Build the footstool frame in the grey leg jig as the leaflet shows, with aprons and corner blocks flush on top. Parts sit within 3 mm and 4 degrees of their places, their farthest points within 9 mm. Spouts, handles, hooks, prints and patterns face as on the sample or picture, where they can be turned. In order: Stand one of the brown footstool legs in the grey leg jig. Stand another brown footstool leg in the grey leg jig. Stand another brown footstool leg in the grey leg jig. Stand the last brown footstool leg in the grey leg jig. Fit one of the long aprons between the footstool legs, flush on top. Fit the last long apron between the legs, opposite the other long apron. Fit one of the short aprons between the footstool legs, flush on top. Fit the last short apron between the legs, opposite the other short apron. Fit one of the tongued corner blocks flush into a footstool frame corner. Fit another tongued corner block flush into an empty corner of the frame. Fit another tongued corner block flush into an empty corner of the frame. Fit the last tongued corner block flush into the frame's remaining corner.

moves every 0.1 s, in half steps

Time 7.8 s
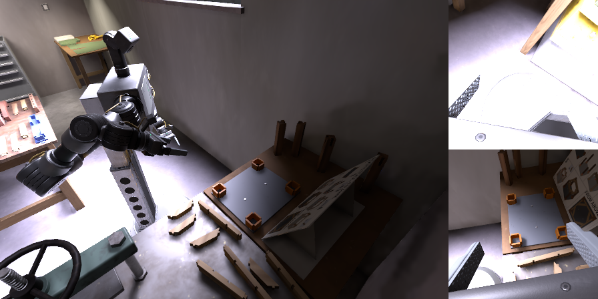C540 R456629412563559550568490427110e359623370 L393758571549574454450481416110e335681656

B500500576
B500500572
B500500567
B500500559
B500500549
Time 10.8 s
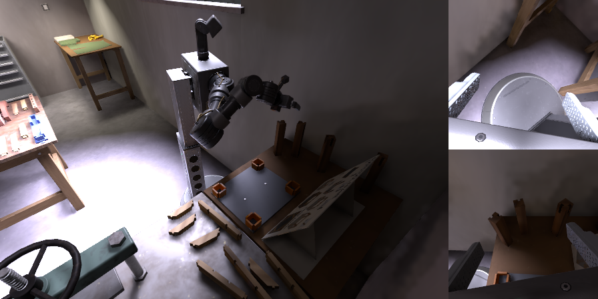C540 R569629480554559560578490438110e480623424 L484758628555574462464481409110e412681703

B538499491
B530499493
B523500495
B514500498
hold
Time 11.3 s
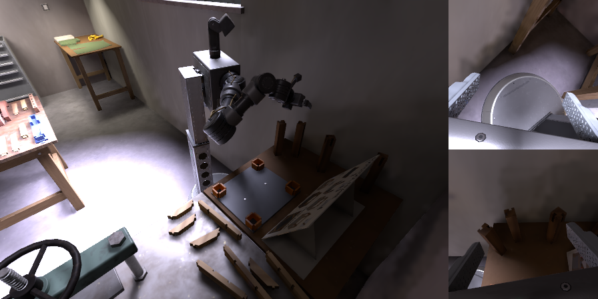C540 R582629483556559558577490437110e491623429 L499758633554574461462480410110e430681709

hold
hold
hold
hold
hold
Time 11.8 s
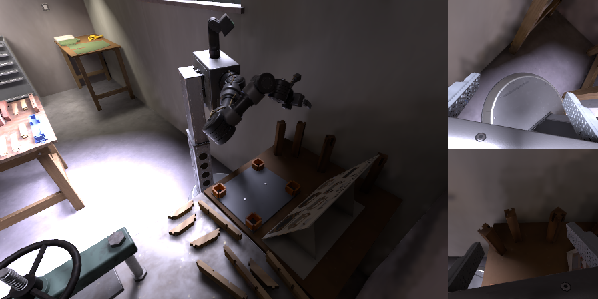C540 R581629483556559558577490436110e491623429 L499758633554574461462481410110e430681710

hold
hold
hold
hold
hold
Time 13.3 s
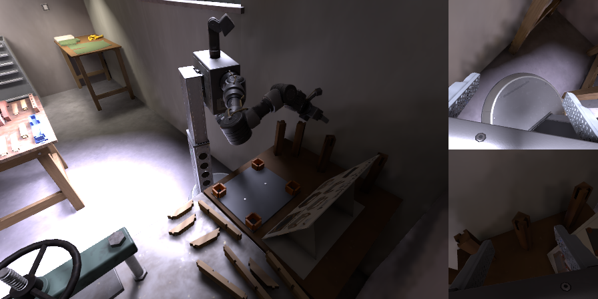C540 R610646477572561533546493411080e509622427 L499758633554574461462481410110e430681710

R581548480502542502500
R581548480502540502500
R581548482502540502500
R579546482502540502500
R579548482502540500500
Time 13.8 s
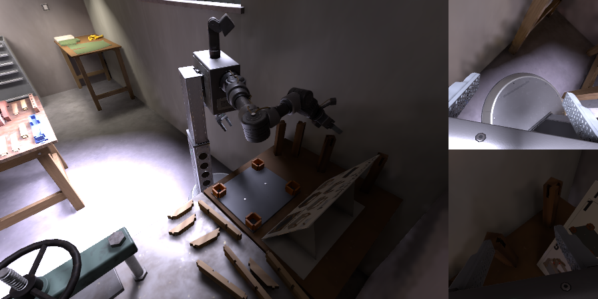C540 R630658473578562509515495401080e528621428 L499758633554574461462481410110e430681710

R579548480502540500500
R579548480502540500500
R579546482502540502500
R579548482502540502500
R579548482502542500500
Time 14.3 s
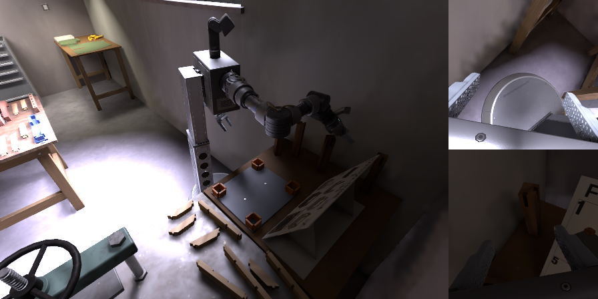C540 R649669468576563485483497402080e551622436 L499758633554574461462481410110e430681710

R577548482502542500500
R577546484502540500500
R575546484502538500500
R573546484502538500500e586514571
R571544484502536500500
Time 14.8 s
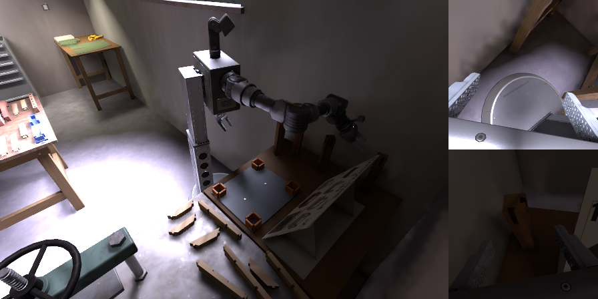C540 R668681464567564462452499412080e573627450 L499758633554574461462481410110e430681710

R567538486502530500500
R553532491500520500500
R538524494500510498500
R520512495
R508504496
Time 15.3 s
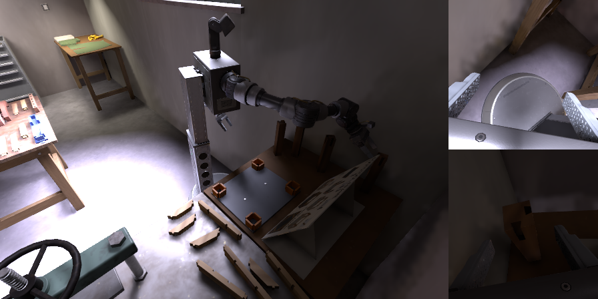C540 R680689462561564453439500421080e584630462 L499758633554574461462481410110e430681710

hold
hold
hold
R512512493
R527524485
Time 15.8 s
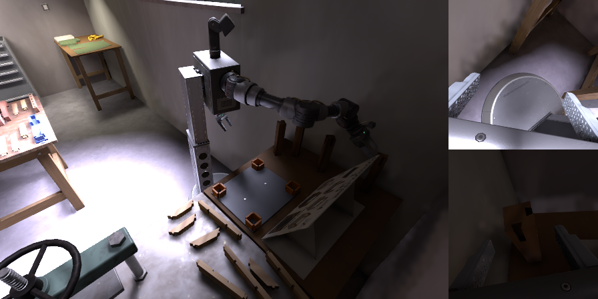C540 R680689461561564453439500421080e584630462 L499758633554574461462481410110e430681710

R539538478
R543542474500498500500
R542542472
R536536474
R527528479
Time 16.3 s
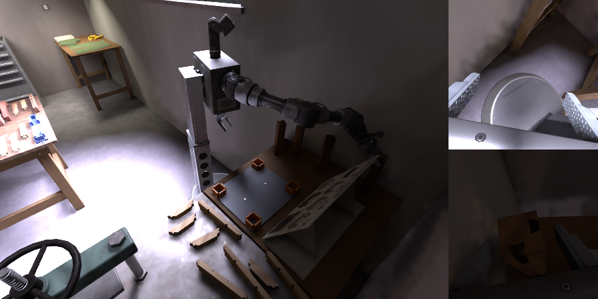C540 R690699455561564454440500420080e589635469 L499758633554574461462481410110e430681710

R521520485
R512512493
hold
hold
R500498500500500500460
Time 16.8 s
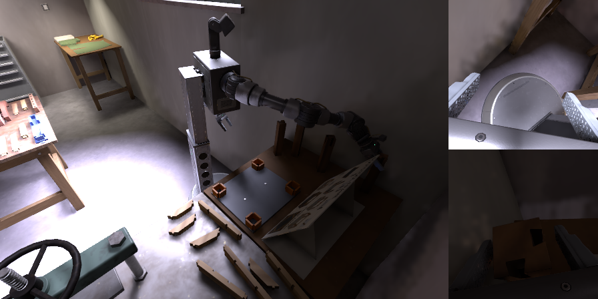C540 R693702453561564454440500420080e591637473 L499758633554574461462481410110e430681710

R500498500500500500460
R500500502500500500460
R500500502500500500460
R500500500500500500460
R500498500500500500460
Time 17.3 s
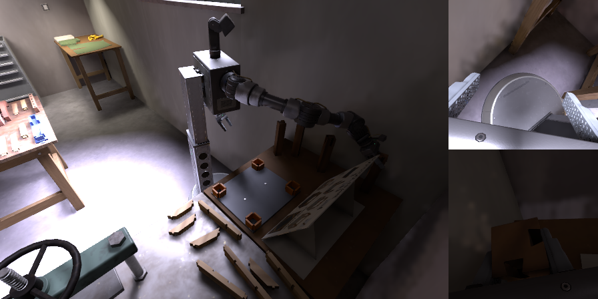C540 R693702453561564454440500420044e591637473 L499758633554574461462481410110e430681710

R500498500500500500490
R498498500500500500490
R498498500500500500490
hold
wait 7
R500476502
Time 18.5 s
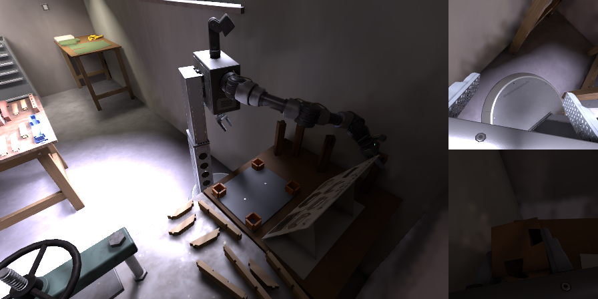C540 R693701453561564454440500420044e591637473 L499758633554574461462481410110e430681710

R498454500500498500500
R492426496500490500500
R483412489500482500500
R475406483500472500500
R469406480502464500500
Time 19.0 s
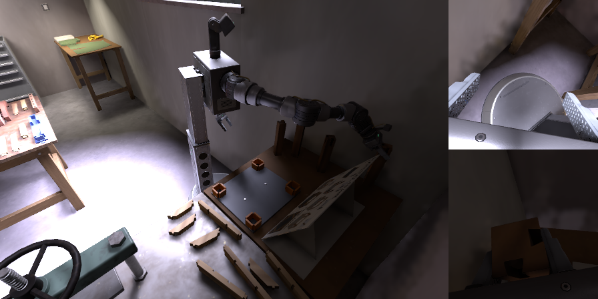C540 R689683451566565462451499413044e585628462 L499758633554574461462481410110e430681710

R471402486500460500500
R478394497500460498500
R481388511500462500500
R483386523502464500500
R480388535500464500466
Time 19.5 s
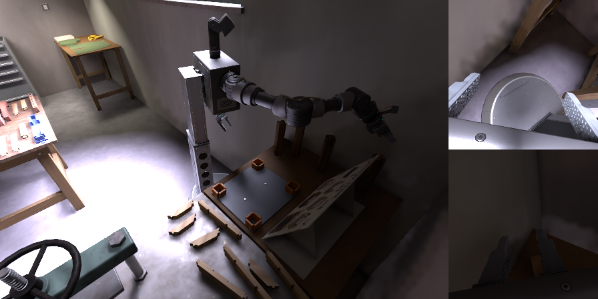C540 R684657452575564486481500402034e572620450 L499758633554574461462481410110e430681710

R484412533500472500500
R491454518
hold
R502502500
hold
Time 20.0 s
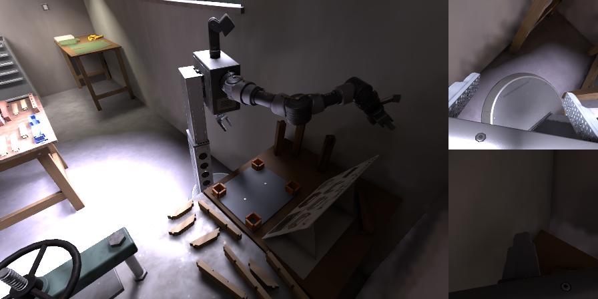C540 R683648456576564493490500400000e571616448 L499758633554574461462481410110e430681710

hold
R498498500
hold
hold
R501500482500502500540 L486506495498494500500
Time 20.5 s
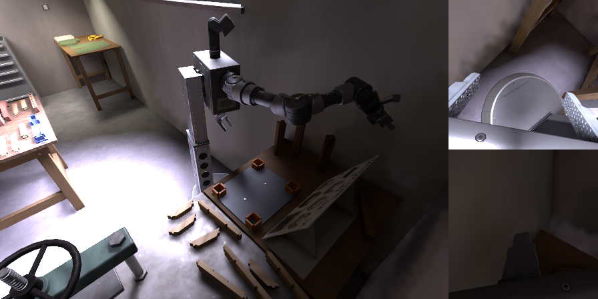C540 R682648456576564493490500400000e571616448 L499758633555574461462481410110e430681710

R500498460500506502540 L470514490496488498500
R496496434500516504540 L451520485494480496500
R490494419502524506540 L447522485494476496500
R485494407502530506540 L451522487494478498500
R481496403502532508540 L465516490496484498500
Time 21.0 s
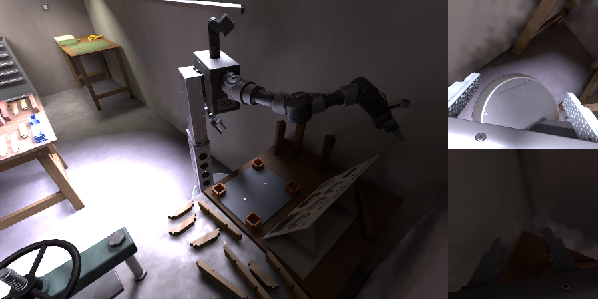C540 R680647438571568481474500403058e572615449 L488763630562571467476477406110e420683702

R475498402502534508535 L480508495
R467496402502536508500
R457494405502536508500
R449494409504534508500
R443494413504534508500
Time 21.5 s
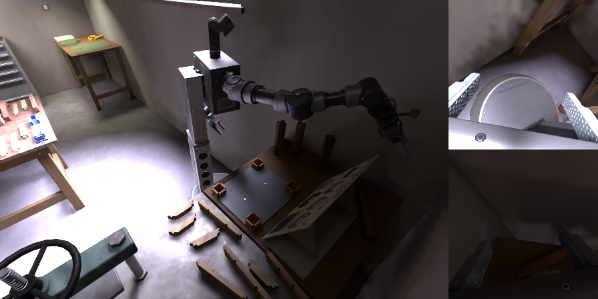C540 R671646415558573464448500415086e572612450 L486764629563571468478477405110e418683700

R438496418504534506500
R438496428504532506500
R441496439504526506500
R452496455502518504500
R466498470502510502500
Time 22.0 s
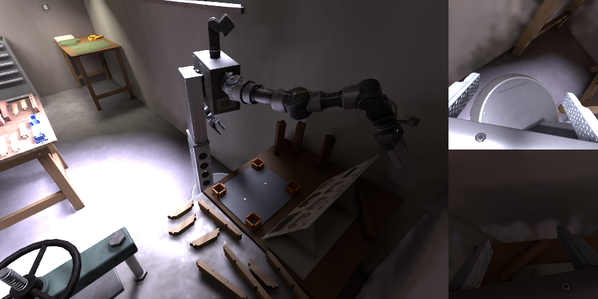C540 R657646400547576455431500428086e570610448 L486764629563571468478477405110e418683700

R481498485
R494498494500502500500
hold
R502500502
hold
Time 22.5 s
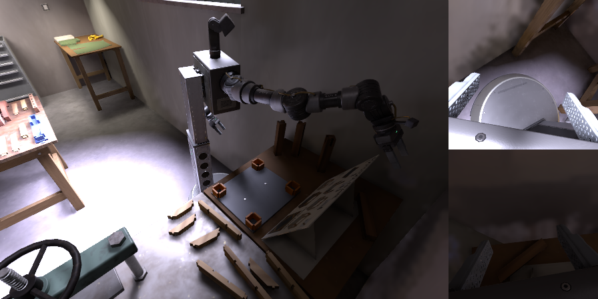C540 R656645398546576455430500429086e568610447 L487764629563571468478477405110e418683700

hold
B500500495
B500500481
R498500498 B500500463
B500500449
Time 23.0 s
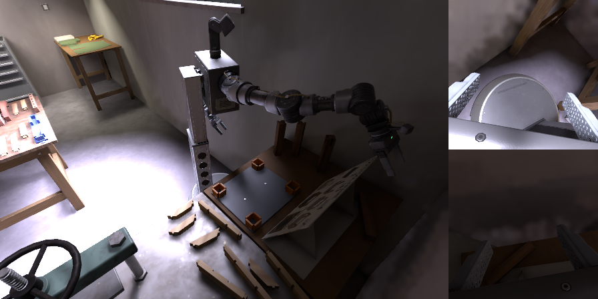C540 R643645386542576451425500434086e562610442 L490764628561571463471477407110e425683702

R494500494 L500500498 B500500445
L500500498 B500500451
B500500468
R504498506 B501500489
R508498508 L500500502500498500500 B508500510
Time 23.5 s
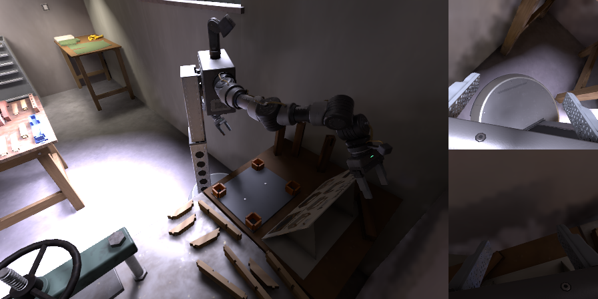C540 R618645366537576447418500443086e541610431 L497764625556571457460477411110e443683708

B520501530
R512502507 B533501547
R518504507 L508502504 B542502558
L508502504 B545502563
R508498506 B543502562
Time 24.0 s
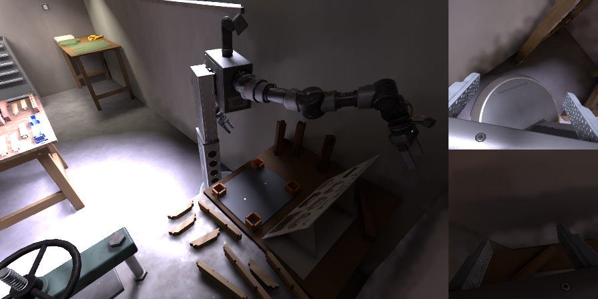C540 R677646404546577455430500429086e583610450 L506764634563571469479477405110e437683705

B536502551
R486494497 B525501536
B512501517
R487500487
R489498487
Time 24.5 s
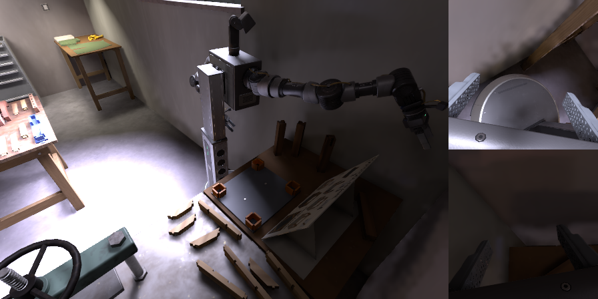C540 R698646424549577459436500423086e607610465 L509764639566571474487477404110e434683702

R494498494
hold
hold
R502502502 L502502502 B500500500
R496512498e500512500 L498512498e500512500
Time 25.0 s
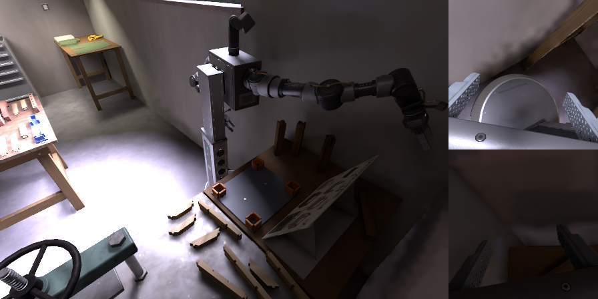C540 R698646424550576459436500423086e607610465 L509764639566571474487477404110e434683702

R496526496e500528500 L498526498e500528500
R498542498e500542500 L500542500e500542500
R502554502e498550498 L502554502e502550498
R502558502e498554496 L500558502e502552496
R500552500e498550498 L500552500e500550498
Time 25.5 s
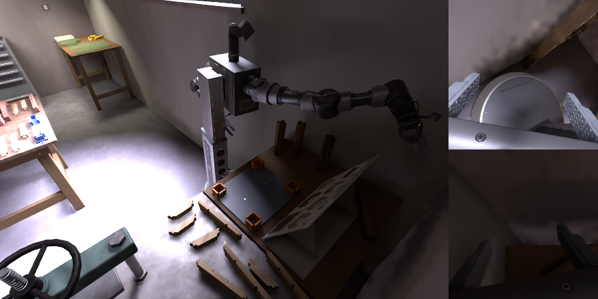C540 R698657424550576459436500423086e606620464 L509776639566571474487477404110e435693702

R498546498e500548500 L498546498e500548500
R498546500e500548500 L500546498e500548500
R500548500e500548500 L500548500e500548500
R500548500e500548500 L500548502e500548500
R500544500e500546500 L500546500e500548502
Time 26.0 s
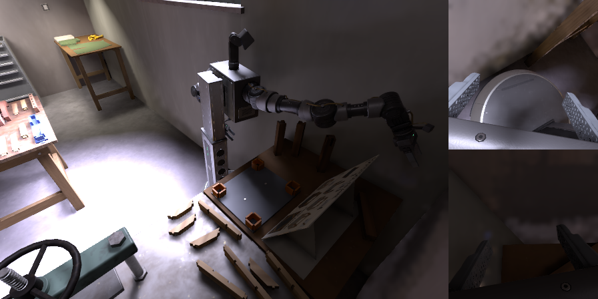C540 R698669424550576459436500423086e606632464 L509787639566571474487477404110e435705702

R498534500e502540504 L500534500e498542504
R500518500e504526504 L500520500e498526504
Re500510504
hold
hold
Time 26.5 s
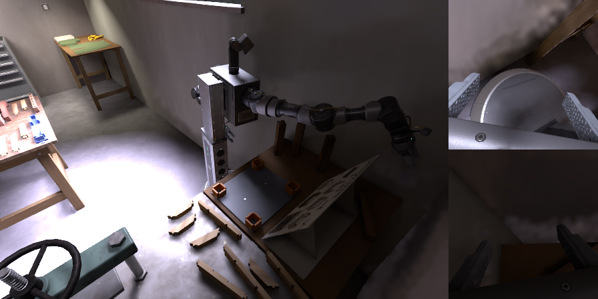C540 R698672424550576459436500423086e606637465 L509791639566571474487477404110e434710703

hold
R510512505500504500500
R519524511498510498500
R531538518496516498500
R535552520494520498500
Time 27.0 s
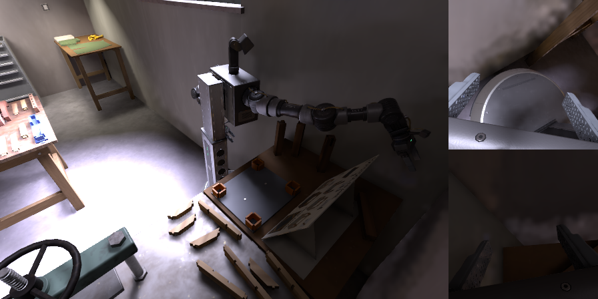C540 R702678426547575454431500428086e609638467 L509791638566571474487477404110e434710702

R529564520496524498500
R515576515496526498500
R494580508496528498500
R476584501498528500500
R466584496498526500500
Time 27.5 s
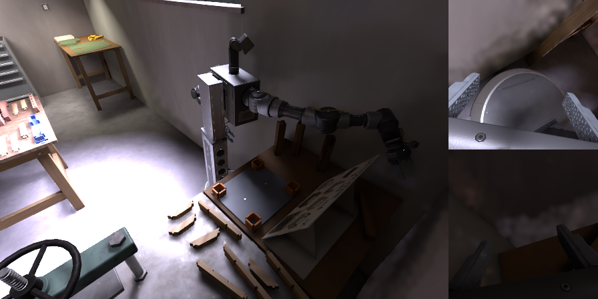C540 R702697428536573442416499445086e615646473 L509791638566571474487477404110e434710702

R462584494498526500500
R460582494498526502500
R458580494500526502500
R454580493500526504500
R452578495498526504500
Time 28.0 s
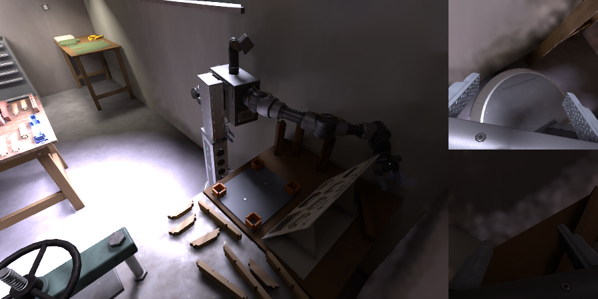C540 R692717426522573435406497465086e616655473 L509791639566571474487477404110e434710702

R450576503498528504500
R447572509498528504500
R451562515498526506500
R453552515498524506500
R465540516500518504500
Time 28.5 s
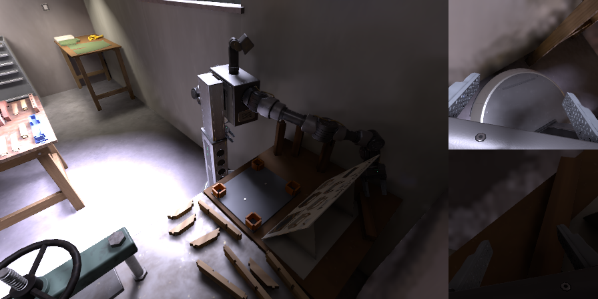C540 R680732429505571430401493486086e619663479 L509791639566571474487477404110e434710702

R473528511500514502500
R486516507
hold
hold
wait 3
R502500500
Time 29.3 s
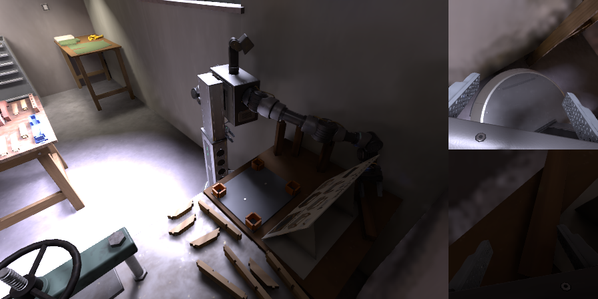C540 R678735430501572430401492490086e619665480 L509791638566571474487477404110e434710702

hold
hold
hold
R492510504502504500500
R484524505502508500500
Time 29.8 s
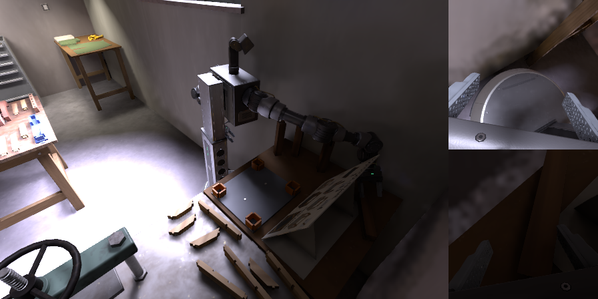C540 R677736430500572431401492492086e620666481 L509791638566571474487477404110e434710702

R477536509504512496500
R477544509504514494500
R484544505507510490500
R492542502509506488500
R498532498509504488500
